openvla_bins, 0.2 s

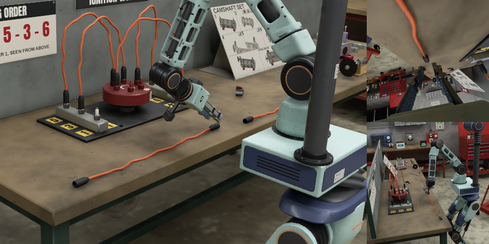R 86 -21 1820, 47 36 80, -78 -26 57, 30. Base. Camera 659, 5 -94 -35

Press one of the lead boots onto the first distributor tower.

129 140 135 128 128 128 48 128 128 128
